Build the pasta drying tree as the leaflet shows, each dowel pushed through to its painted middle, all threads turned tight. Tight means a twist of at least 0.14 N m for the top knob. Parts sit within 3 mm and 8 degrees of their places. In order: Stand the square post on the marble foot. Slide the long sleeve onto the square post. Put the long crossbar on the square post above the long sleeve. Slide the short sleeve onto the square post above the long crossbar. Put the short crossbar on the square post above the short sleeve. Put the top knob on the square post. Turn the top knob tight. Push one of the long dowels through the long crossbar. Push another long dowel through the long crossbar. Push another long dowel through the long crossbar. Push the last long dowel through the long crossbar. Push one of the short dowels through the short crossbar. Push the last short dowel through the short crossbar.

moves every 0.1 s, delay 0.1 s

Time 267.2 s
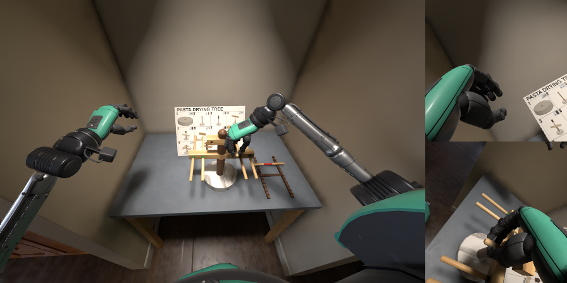C542 R524598345502600500400502497007t515534625i524556626m506557625r490542556l478542551e598575288 L435566351522562575497578437019t515470625i521436625m504436625r488435622l472433609e400592227 E485540

Rt500499500i500501500m500501500r500499500
Rt500499500i501502500m500502500r500499500
Rt500499500i500502500m500502500
Rt500498500i500502500m500503500
Rt500495500i500506500m500505500r500500501l500499501
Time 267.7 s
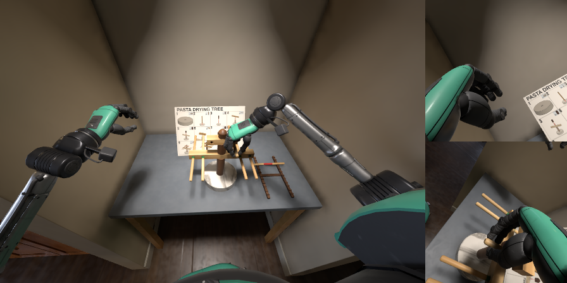C542 R524597345502600500400502497012t515532625i524559626m506560625r490542556l478542551e598575288 L435566351522562575497578437019t515470625i521436625m504436625r488435622l472433609e400592227 E485540

Rt500497500i500506500m500504500r500498503l500500503
Rm500502500r500499506l500499504
Ri499501500r500499504l501497504
R500498500t500501500r500500503l501498505
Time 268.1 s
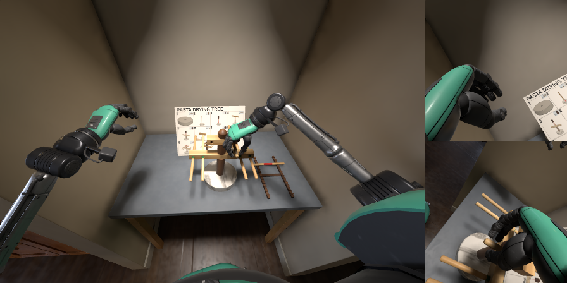C542 R524597345502600500400502497020t515529625i524564626m506564625r490540561l478540555e598575288 L435566351522562575497578437019t515470625i521436625m504436625r488435622l472433609e400592227 E485540

R500493500r500500502
R500487500r500500502l500500502
R500483500r500500502l500500502
R499484500r500500502
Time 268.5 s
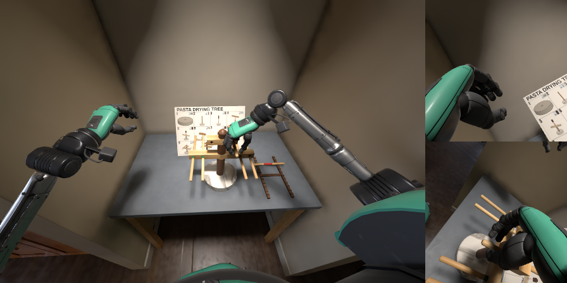C542 R524593345502600500400502497019t515530625i524564626m506564625r490540564l478539559e597573290 L435566351522562575497578437019t515470625i521436625m504436625r488435622l472433609e400592227 E485540

R500489500r500500502
hold
hold
hold
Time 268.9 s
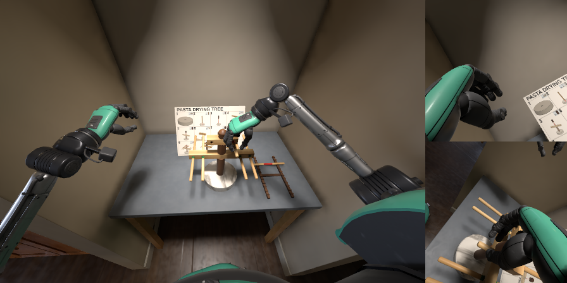C542 R524591345501600500400502497019t515530625i524564626m506564625r490540566l479539560e597573290 L435566351522562575497578437019t515470625i521436625m504436625r488435622l472433609e400592227 E485540

hold
R501498501500503500500t500503500i500497500m500497500
R504496504500506500500t501505499i500496499m500498500l500500499
R509494507500511500500t501509498i500494499m500496499r500501498l500500498
R515495510500515501500t500501500i500499500m500499500r500500501l501500500
R523499512501518501500i500501500
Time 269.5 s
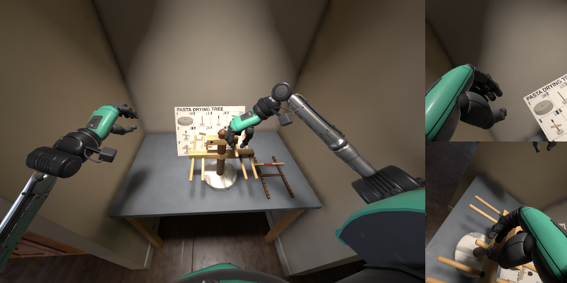C542 R527589347501600500400501508008t515536624i524559625m506561625r490541565l478539559e600572289 L435566351522562575497578437019t515470625i521436625m504436625r488435622l472433609e400592227 E485540

R529504515501520500500l500500501
R533510517500520500500t500498500
R536515519500520500500
R538521521500520500500
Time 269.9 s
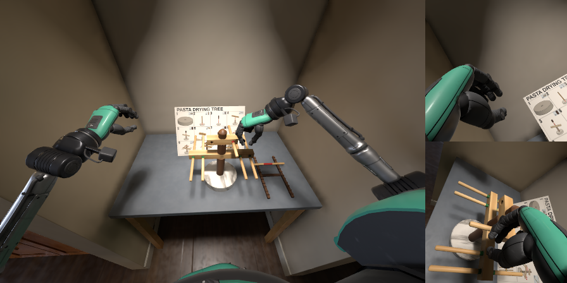C541 R538591353501600500406500534012t515533624i524561625m506561625r490540566l479539560e607569282 L435566351522562575497578437019t515470625i521436625m504436625r488435622l472433609e400592227 E485540

R538526523500520500500
R538531524500520500500
R537534524500520500500
R536537524500520499500
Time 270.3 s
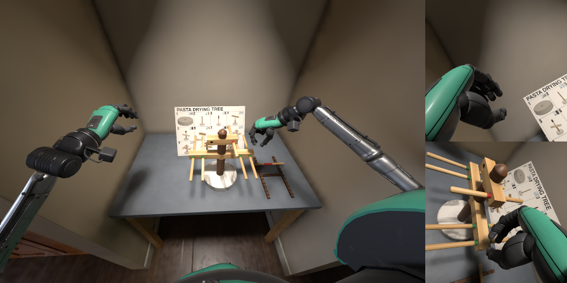C541 R554602363500600500419500559013t515533624i524561625m506561625r490540566l479539560e610570276 L435566351522562575497578437019t515470625i521436625m504436625r488435622l472433609e400592227 E485540

R533539524500520499500
R531540523500520499500
R529542522500520499500
R526542521501520499500
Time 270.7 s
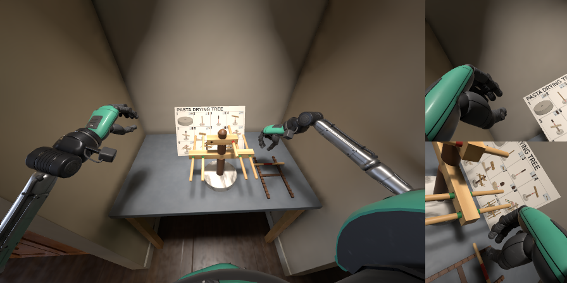C542 R567618372501600499438501579013t515533624i524561625m506561625r490540566l479539560e608574275 L435566351522562575497578437019t515470625i521436625m504436625r488435622l472433609e400592227 E485540

R523541520501520500500
R519539518500520500500
R516538516500521499500
R512535513500520499500
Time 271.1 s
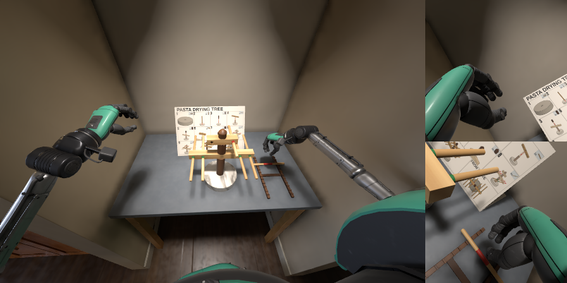C541 R577634380500600499463501593013t515533624i524561625m506561625r490540566l479539560e602580277 L435566351522562575497578437019t515470625i521436625m504436625r488435622l472433609e400592227 E485540

R509532510501519499500
R506527508501517499500
R503524505501515499500
R501519503500510500500
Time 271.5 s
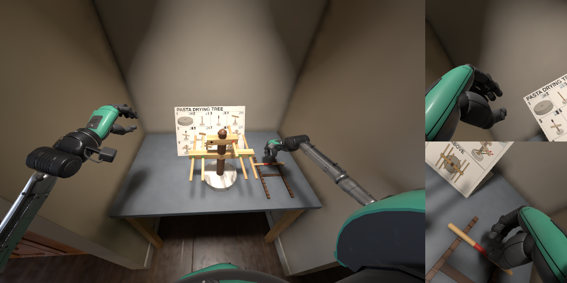C542 R581646383501600499487501599013t515533624i524561625m506561625r490540566l479539560e596585278 L435566351522562575497578437019t515470625i521436625m504436625r488435622l472433609e400592227 E485540

R500514501500506500500
R500507501
R499503500
hold
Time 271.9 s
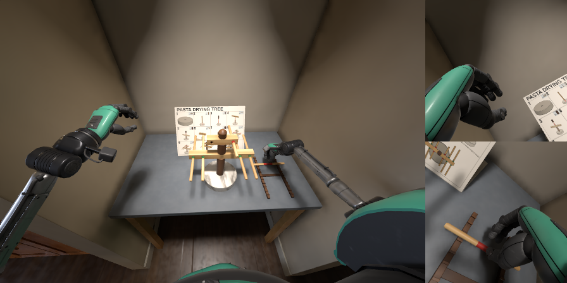C542 R581652384501600499495501600013t515533624i524561625m506561625r490540566l479539560e594586278 L435566351522562575497578437019t515470625i521436625m504436625r488435622l472433609e400592227 E485540

hold
R500502500
R501506500
R501511501500501499500
R501514501
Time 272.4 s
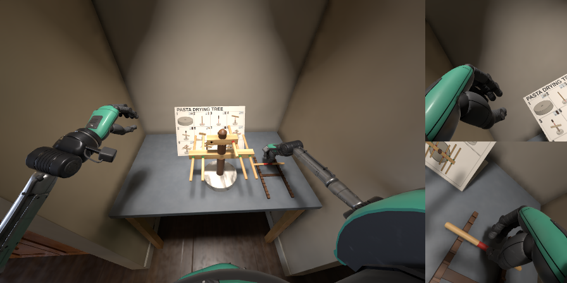C541 R581653384501600499495501600013t515533624i524561625m506561625r490540566l479539560e593587279 L435566351522562575497578437019t515470625i521436625m504436625r488435622l472433609e400592227 E485540

R500516500
R500517500
R500514500
R500510500
